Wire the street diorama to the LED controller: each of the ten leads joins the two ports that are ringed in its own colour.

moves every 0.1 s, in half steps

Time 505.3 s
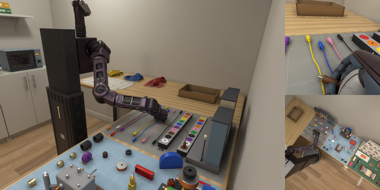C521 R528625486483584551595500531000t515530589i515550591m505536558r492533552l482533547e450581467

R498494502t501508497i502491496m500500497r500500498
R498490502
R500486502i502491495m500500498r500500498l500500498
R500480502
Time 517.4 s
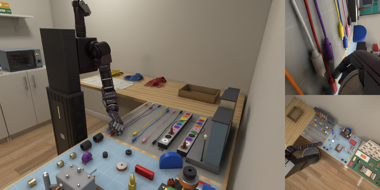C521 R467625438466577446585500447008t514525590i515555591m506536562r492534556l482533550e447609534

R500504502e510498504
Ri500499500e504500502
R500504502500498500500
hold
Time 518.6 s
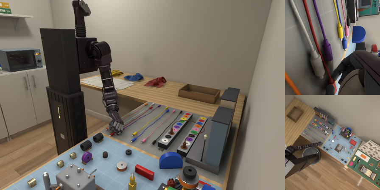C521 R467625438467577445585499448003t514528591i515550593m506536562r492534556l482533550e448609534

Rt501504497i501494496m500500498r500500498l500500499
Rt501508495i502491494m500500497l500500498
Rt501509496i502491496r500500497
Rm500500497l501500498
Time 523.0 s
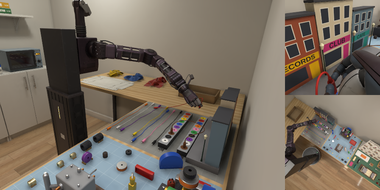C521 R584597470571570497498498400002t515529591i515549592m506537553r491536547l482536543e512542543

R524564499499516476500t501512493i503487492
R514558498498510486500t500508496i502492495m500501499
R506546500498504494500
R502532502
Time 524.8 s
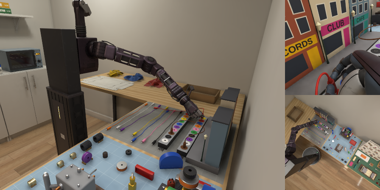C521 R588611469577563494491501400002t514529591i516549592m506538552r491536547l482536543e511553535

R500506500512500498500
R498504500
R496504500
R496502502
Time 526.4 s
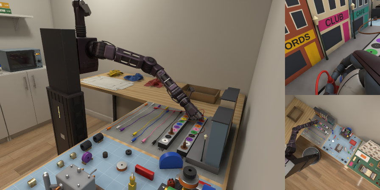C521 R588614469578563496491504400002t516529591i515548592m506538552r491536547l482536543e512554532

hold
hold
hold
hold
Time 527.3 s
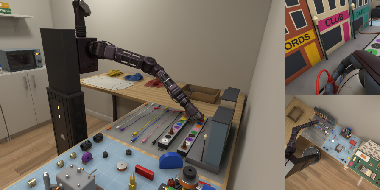C521 R588614468578563496491504400002t517529590i515548592m506538552r491536547l482536543e511554532

R498502508
R498502508
R498502504
Rt499516490
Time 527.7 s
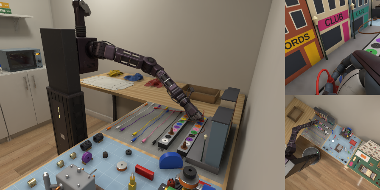C521 R588614469578563495491504400002t518529590i515548592m506538552r491536547l482536543e511554532

hold
hold
R498502508500500502500
R498504510
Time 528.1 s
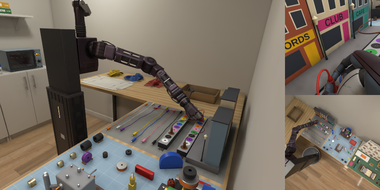C521 R588614469577563495491504400002t518529590i515548592m506538552r491536547l482536543e512553532

R498508508500498506500
R500510508502498508500
R500512508502500510500
R500514510502498512500
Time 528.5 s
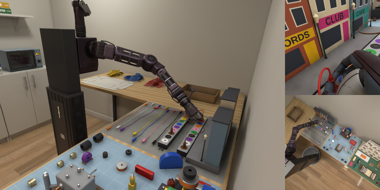C521 R588614469575566495491503400001t518530590i515549592m506538552r491536547l482536543e513549529

R502512510502498508500t497515492
hold
Rt499512494i502488493m500499502
hold
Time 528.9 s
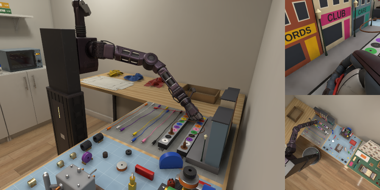C521 R588616470572569496491503400000t518535588i516543590m505539550r491536547l482536543e513547526

hold
R498502502t499513492i502487491
R498500502t498508495i501493494r500500501l500500501
R498498502500496506500t497498500i499503499m500500505r500498505l501498504
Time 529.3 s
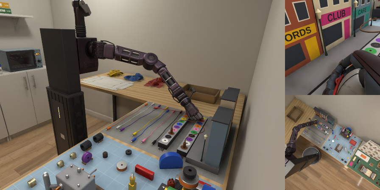C521 R588616470572569496491504400000t518535589i517543590m505538551r491536547l482536543e513547526

R498498502500490510500t497491502i499510501m500499508l501497505
R496494500499484516500t497490502i499511501r500498506l501498505
R496492498499480520500t497491501i498510501m500499507
R496492496499480520500i499504500m500500507r500500503l500500502
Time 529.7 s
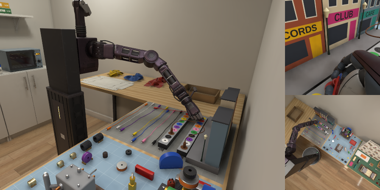C521 R588615470564577503501503400008t515525591i515554591m505537559r492534554l482533548e514542522

R498490498497482520500t499499500i499500500m500500504e499482474
R498490498497482520500t500501500l500500501e498496486
R498490502495480520500e498498490
R498494502493472526500m500500499e497496480
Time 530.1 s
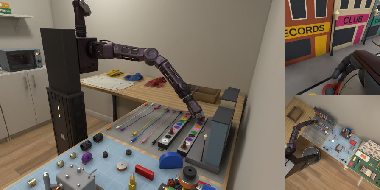C521 R588614469552585508513502401009t514524591i515554591m505537563r492534555l482533550e514538518

R500492500493470528500
R498490498491472528500
R498488498489472528500
R498488500487472528500
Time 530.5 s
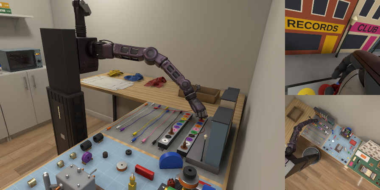C521 R587612469531594512533501406009t514525591i515554591m505537562r492534555l482533550e513537514

R496490500487474526500
R496492500489482518500
R496494502494488512500
R498496502
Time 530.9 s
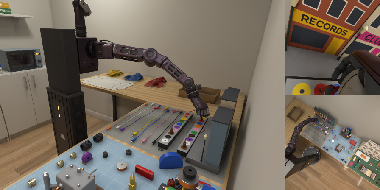C521 R587611469516598508546500411009t514525591i515554591m505537562r492534555l482533550e513539512

hold
hold
R494498502
R494500502
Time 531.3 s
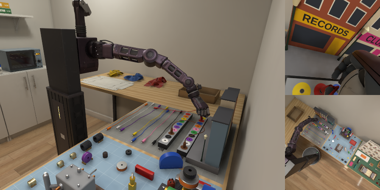C521 R587611468515599508547500411009t514525591i515554591m505537562r492534555l482533550e513539512

R494504500
R494506500
R496504500
R498504502
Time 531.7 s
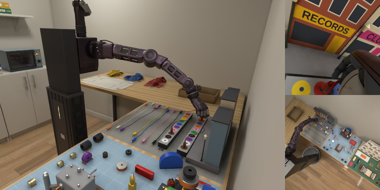C521 R587612468515598508546500411009t514525591i515554591m505537562r492534555l482533550e513540512

R498506500
R496506500
R496504502
R496504502
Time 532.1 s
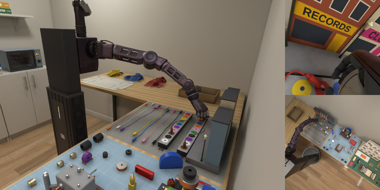C521 R587614468515598508546500411009t514525591i515554591m505537562r492534555l482533550e513543512

hold
hold
hold
hold
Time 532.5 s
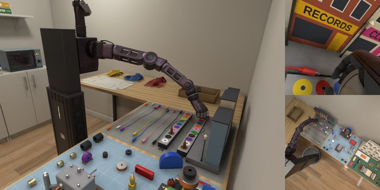C521 R587615468515598508547500412009t514525591i515554591m505537562r492534555l482533550e512544512

R494488504e504496512
R490474506
R480456509
R468442509
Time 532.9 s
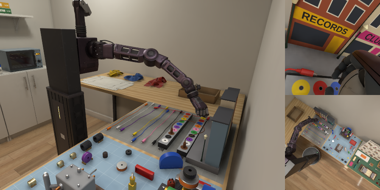C521 R585610469515598508547500412009t514525591i515554591m505537562r492534555l482533550e514537516

R450438504
R436444496
R442456494
R460472497
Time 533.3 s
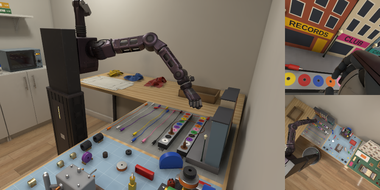C521 R575599469516598508547500412009t514525591i515554591m505537562r492534555l482533550e512516519

R480486499
hold
hold
hold
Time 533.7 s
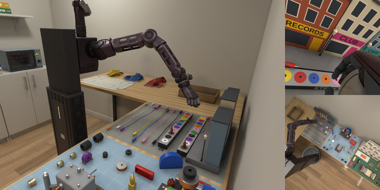C521 R572597468515598508547500412009t514525591i515554591m505537562r492534555l482533550e512512518

hold
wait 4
R498498500498500500500
R496498492494500500500
R495498476488498500500
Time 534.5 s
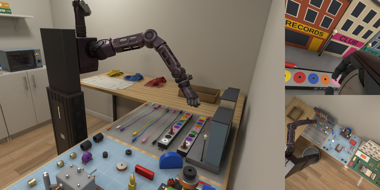C521 R572597468515599507547499412009t514525591i515554591m505537562r492534555l482533550e512513519

R491496458478498501500
R490492442468496501500
R490484432460492501500
R490478426456488501500
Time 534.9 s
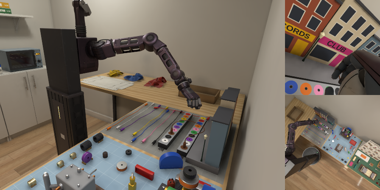C521 R570595455514598486550481416009t514525591i515554591m505537562r492534555l482533550e513518521

R492472424452482502500e508550506
R494468426450474506500e506558508
R498470438452468510500e506568506
R498474448455462517500e502574502
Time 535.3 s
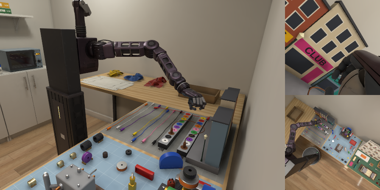C521 R569590441515590459562459433009t514525591i515554591m505537562r492534555l482533550e514529522

R497482460463460523500e498576498
R497490476471460529500e494578496
R504490498483464529500e490576500
R511494526497470528500e488572504
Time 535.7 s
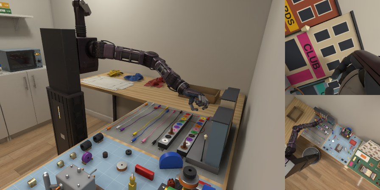C521 R570586433514580442585460466009t514525591i515554591m505537562r492534555l482533550e513545523

R514502548507482526500e486566510
R510510558513494526500e484562509
R498520558513506526500e482558507
R484528554511516528500e480556505
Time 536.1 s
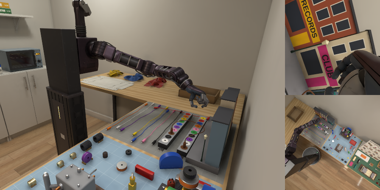C521 R572588444500586449595483473009t514525591i515554591m505537562r492534555l482533550e510559525

R475530545505524526500e478554503
R467528537499528524500e476552501
R463524529495530520500e476546497
R463520521492530514500e478538495
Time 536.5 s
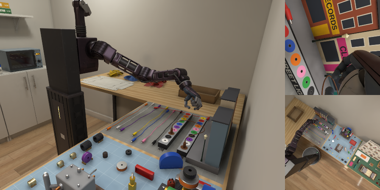C521 R564595452475584451589500455009t514525591i515554591m505537562r492534555l482533550e505570526

R467518517490528510500e480532495
R472512513488526508500e484526495
R478508509490520506500e488518496
R484504505494512502500e492512496
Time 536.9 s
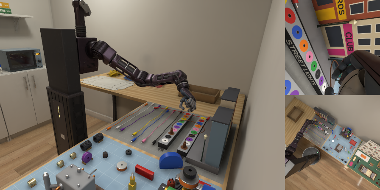C521 R558598455461578450579501439009t514525591i515554591m505537562r492534555l482533550e501576526

R492502504498506500500
R496500502
hold
hold
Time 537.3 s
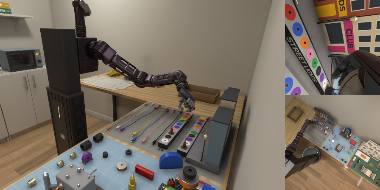C521 R557598455460577451578500437009t514525591i515554591m505537562r492534555l482533550e501577526

B503499500
B512495500
B527489500
R504502506498500502500 B540484500
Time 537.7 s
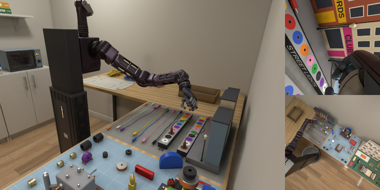C521 R563597459460578451578500437009t514525591i515554591m505537562r492534555l482533550e506576529

B550480500
R504500506 B553479500
B552479499
B545482499
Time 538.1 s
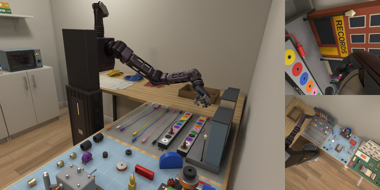C521 R585598472459577450578500437009t514525591i515554591m505537562r492534555l482533550e526576541

B534486500
B520492500
hold
hold
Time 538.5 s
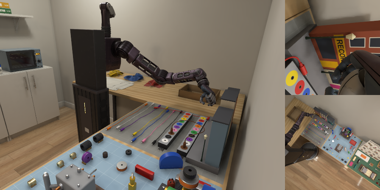C521 R592598476459577450578500437009t514525591i515554591m505537562r492534555l482533550e535577547

hold
hold
hold
hold
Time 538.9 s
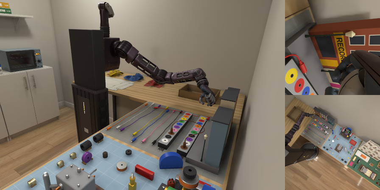C521 R591598476460577450578500437009t514525591i515554591m505537562r492534555l482533550e535577546

hold
hold
hold
R504510498
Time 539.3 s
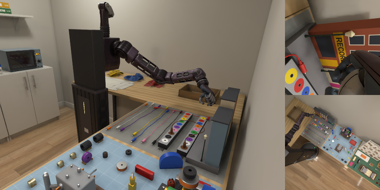C521 R591598476460577451578500437009t514525591i515554591m505537562r492534555l482533550e535576546

R510524494
R520542491
R526552487
R522546489
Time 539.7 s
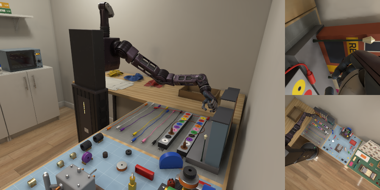C521 R596607473459577451577500437008t514525591i515554591m505537562r492534555l482533550e535575541

R514530494
R506514498
hold
hold
hold
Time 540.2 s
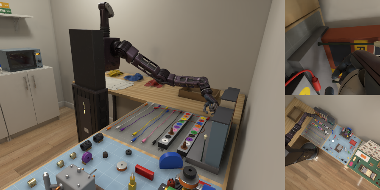C521 R598610472459577450577500437009t514525591i515554591m505537562r492534555l482533550e536573538

R498506502
R496514504
R494522504500498500500
R494528504
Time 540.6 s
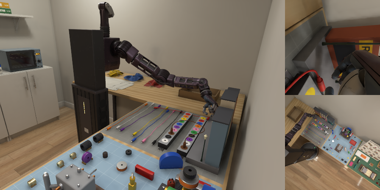C521 R597613473460577450578500437009t514525591i515554591m505537562r492534555l482533550e535575537

R494528504
R496522504
R496514502
R496508502
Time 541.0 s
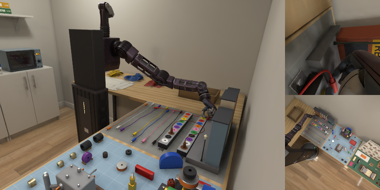C521 R597618473460577450578500438008t514525590i515554591m505537562r492534555l482533550e534576537

hold
hold
Rt501503501i501496501
hold
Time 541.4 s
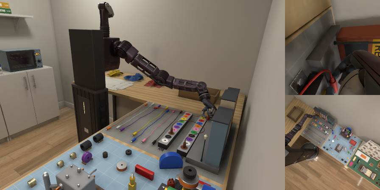C521 R597618473460577450578500438008t514525590i515554591m505537562r492534555l482533550e534576536

hold
Rt500502500i500495500
Rt500502500i500495500
Ri500497500
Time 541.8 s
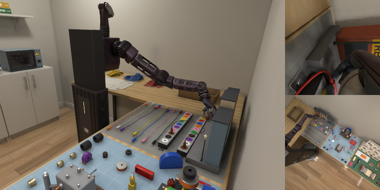C521 R597618473460577450578500438003t514528591i515550592m505537562r492534555l482533550e534576536

Rt501501499i501498499
Rt501504497i501494497m500500497r500500498l500500498
Rt502508495i502491495
Rr500500497l501500498
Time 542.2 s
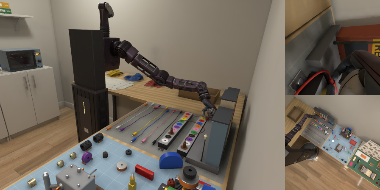C521 R597618473460577450578500437002t514528590i515549591m506537560r492534554l482533548e534576536

R498502504t502509496i502491496m500500497l501501498
R498500504t501509496r500500498
R498498504m500500497r500500498l500500498
R498492504i501491496m500500497r500500498l500500498
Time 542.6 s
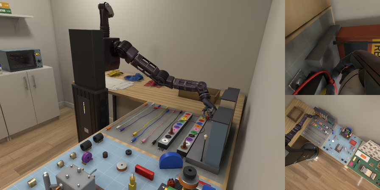C521 R597618473460577450578500437002t515529590i517549591m506537557r492534552l483534547e534576537

R496486502
R496476502t501508496i500492496m500500498r500500498l500500498
R496474502t501504498i499495498m500500498r500501498
R498482502t501503499i499496498m500501498l500501499
